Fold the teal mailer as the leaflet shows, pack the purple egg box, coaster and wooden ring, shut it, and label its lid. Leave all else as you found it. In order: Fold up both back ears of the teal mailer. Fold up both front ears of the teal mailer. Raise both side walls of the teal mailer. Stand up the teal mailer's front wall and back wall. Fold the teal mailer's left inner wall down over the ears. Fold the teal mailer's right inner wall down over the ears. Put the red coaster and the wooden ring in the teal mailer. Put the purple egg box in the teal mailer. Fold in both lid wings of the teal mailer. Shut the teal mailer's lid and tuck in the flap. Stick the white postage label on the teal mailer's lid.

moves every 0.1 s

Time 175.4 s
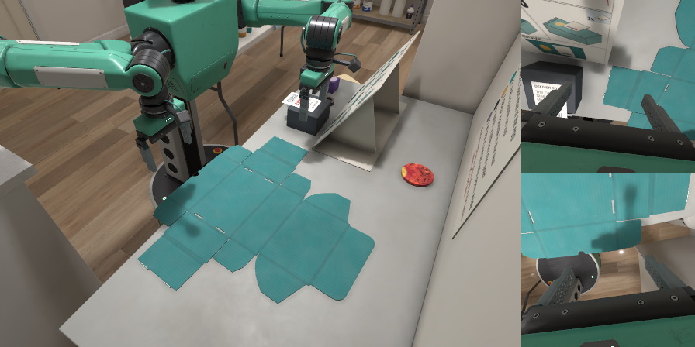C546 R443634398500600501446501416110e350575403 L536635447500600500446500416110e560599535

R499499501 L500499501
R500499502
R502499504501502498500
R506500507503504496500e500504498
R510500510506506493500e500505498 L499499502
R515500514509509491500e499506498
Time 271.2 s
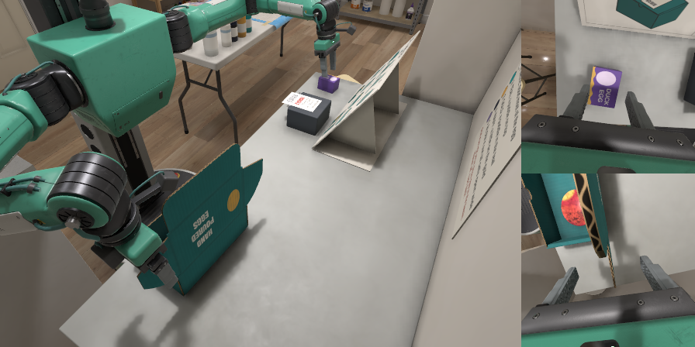C546 R451628321506599509582500443097e359603329 L563655538518597487441500419056e487611611

hold
L501504501500500500524
L504514502
L504521502500501500500
L502521502
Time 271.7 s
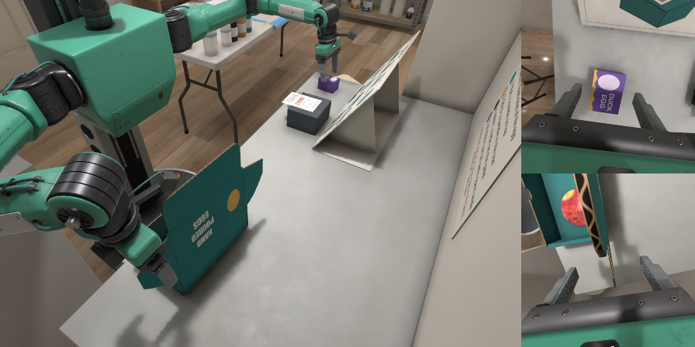C546 R451628321506599509582500443097e359603329 L565660539518597486440500420080e487612610

L499519501
L499517500
L499512500
L499505500
hold
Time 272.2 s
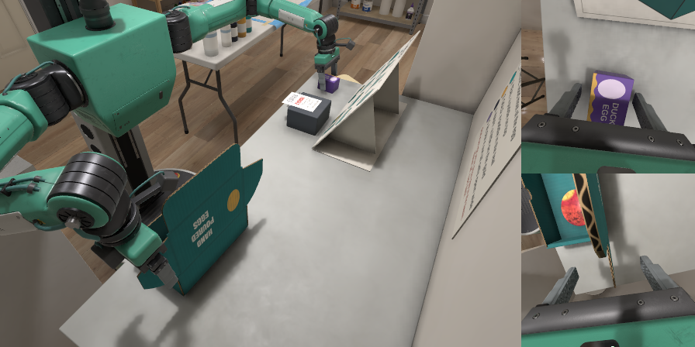C546 R451628321506599509582500443097e359603329 L565668539518598486440500420080e487613610

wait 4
L499498499
hold
hold
hold
L499499500500500499467
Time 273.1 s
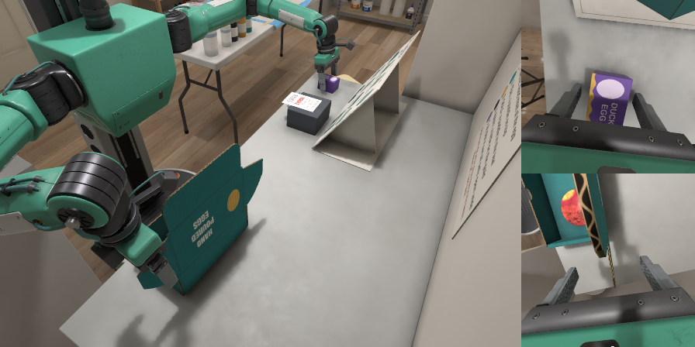C546 R451628321506599509582500443097e359603329 L565668539518597486440500420079e487613610

hold
L499500501500499500500
L499498501
L499488500
L497477496
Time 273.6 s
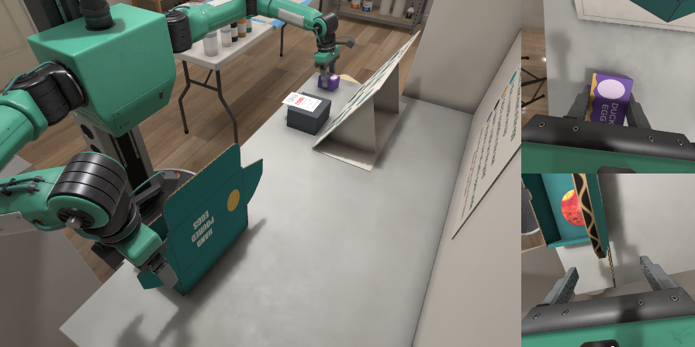C546 R451628321506599509582500443097e359603329 L565665539518597487440500420049e487613611

L490471484
L483471471
L478473462e513492486
L476474458
L475474457
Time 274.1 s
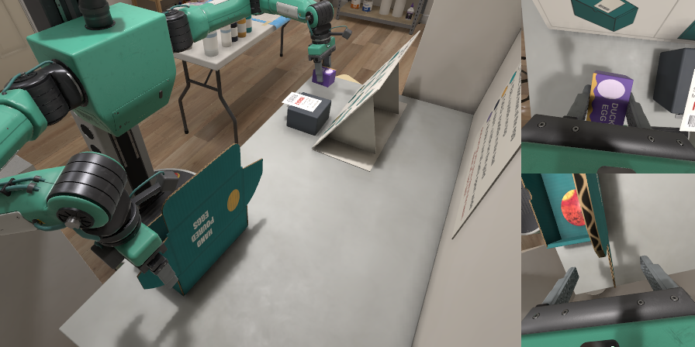C546 R450628321506599509582500443097e359602329 L555650521518597487440500420049e492610606

L475475457
L475477457
L475478456e522489473
L474480456500499500500e522486470
L472483455e522487468
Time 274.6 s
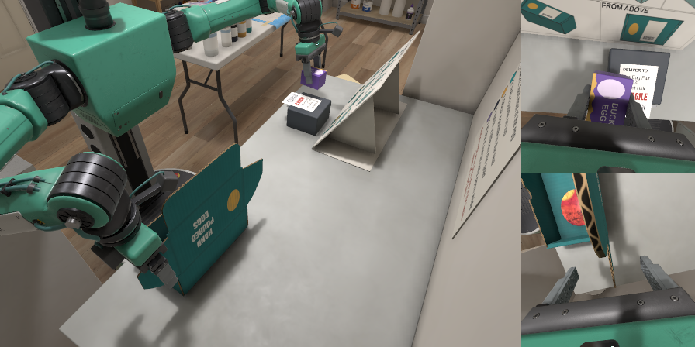C546 R450628321506599509582500443097e359602329 L541639496519597487441500419049e503604592

L472488454e522490465
L471491454e521489462
L470495455e519488460
L470498455
L470499455
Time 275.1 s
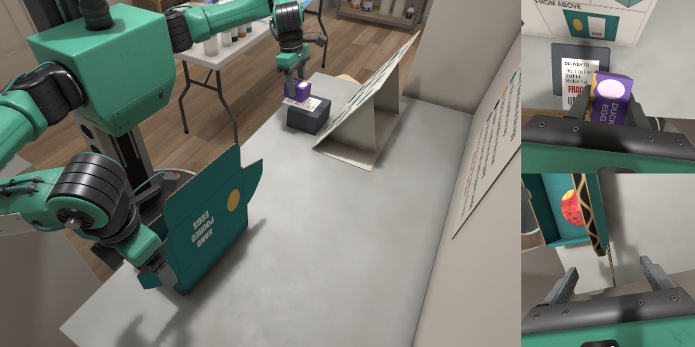C546 R450628321506599509582500443097e359603329 L527636473519597487441501419049e514598572

L470500454
L470501454
L469501455
L469501455e507491448
L470501455e504491447
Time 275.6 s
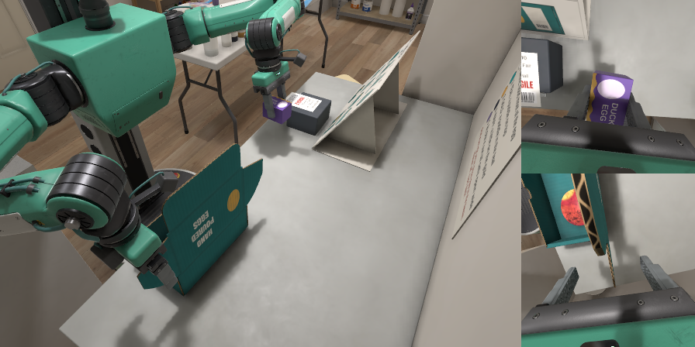C546 R450628321506599509582500443097e359602329 L509637445518597487441500419049e520594545

L470501455e501493446
L470501455
L470501455
L470501455499499500500
L471500456
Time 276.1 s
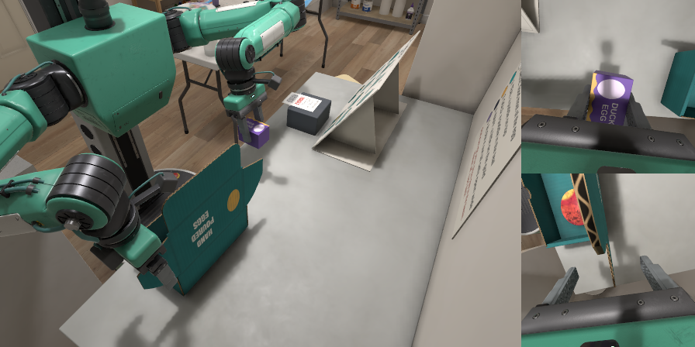C546 R450628321506599509582500443097e359602329 L492638419518597487442500419049e519591515

L470500456
L470501456
L470501455
L470501456
L470501455
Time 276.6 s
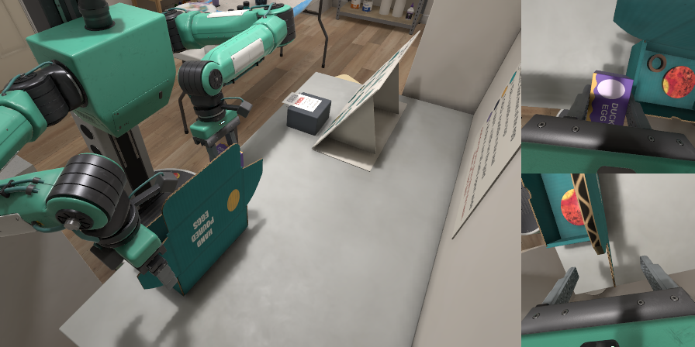C546 R450628321506599509582500443097e359602329 L476639394518597487442500419049e508590487

L471501456
L471501457
L476502464
L481504472
L489509484
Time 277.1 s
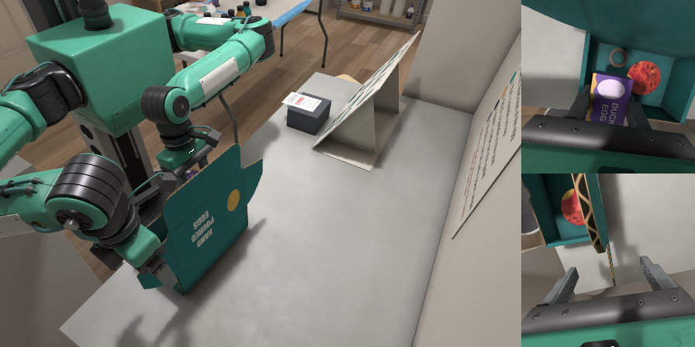C546 R450628321506599509582500443097e359602329 L463641374518597487442500418049e493591466

L496512494
L500507500
L500501502
hold
hold
hold
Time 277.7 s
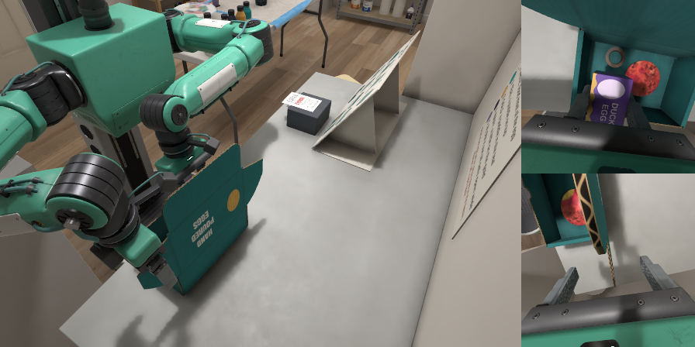C546 R450628321506599509582500443097e359602329 L463644373518597487442500419049e492593465

hold
L500499502
L500499503
hold
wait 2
L500512502500499500500
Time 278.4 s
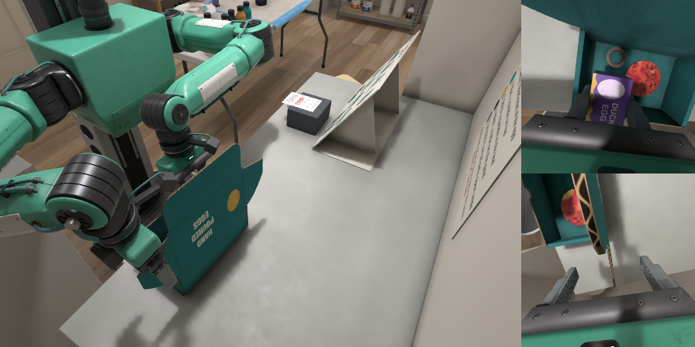C546 R450628321506599509582500443097e359602329 L463644373518597487442500419049e493593465

L500526502
L501534502
L501535502
L500532502
L499527501
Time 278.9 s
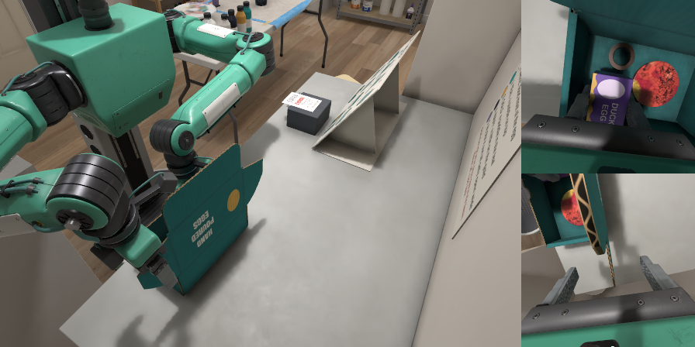C546 R450628321506599509582500443097e359602329 L463661374518597487443500418049e494601464

L499520501
L499513501
L500506502
hold
hold
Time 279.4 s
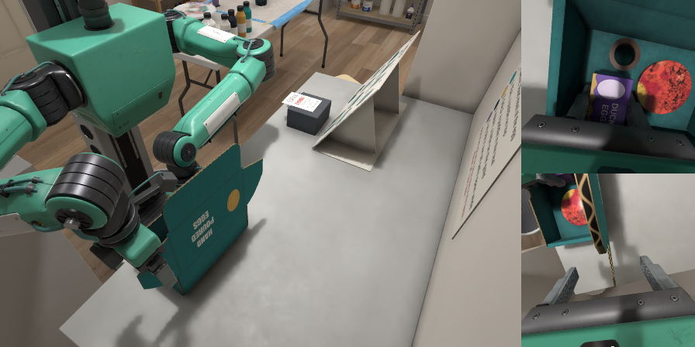C546 R450628321506599509582500443097e359602329 L463667374519597487443500418049e494605464

L499488502501500500511
L497474503
L496460503
L497452504499499500500
L501451506499494502500
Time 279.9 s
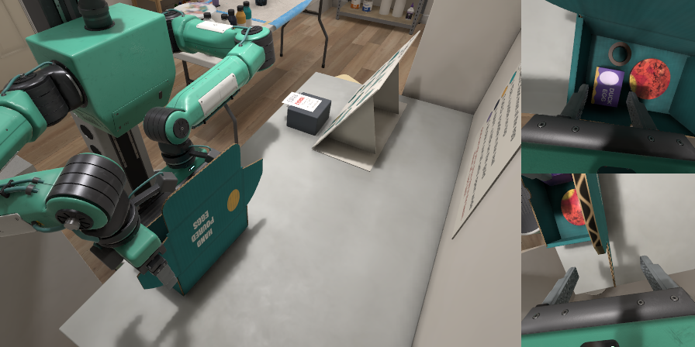C546 R450628321506599509582500443097e359602329 L462650375518597487444500417060e493596465

L506454508499487504500
L512462510499481506500
L516471512499477507500
L518477512499475508500
L517479512499475508500
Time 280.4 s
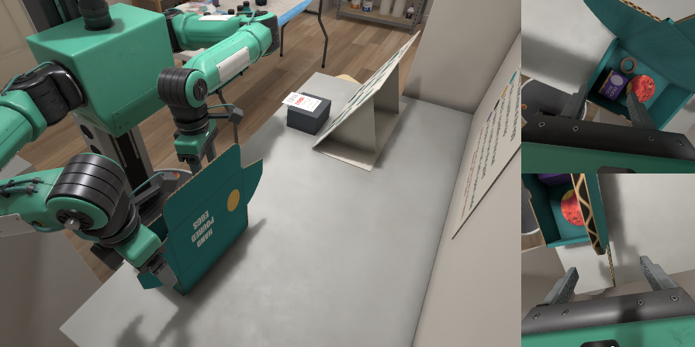C546 R450628321506599509582500443097e359602329 L469634379511599491477494403060e497589471

L517478512498475508500
L517478511498475508500
L518479511499476508500
L518480510499476507500
L518481508498475507500
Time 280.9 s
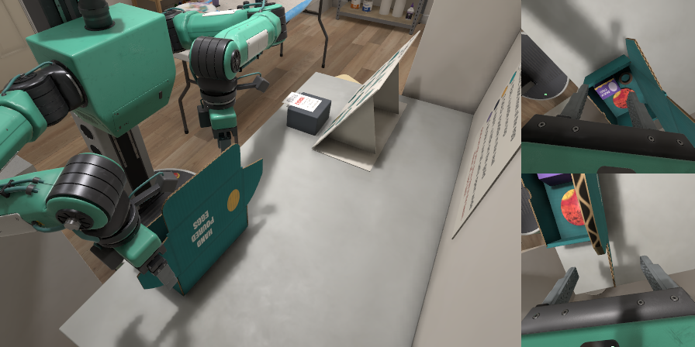C546 R450628321506599509582500443097e359602329 L479621385499600491529491405060e502586478

L518482507498475508500
L519484505498475508500
L521488501499475508500
L522494496499476508500
L522501491499476507500
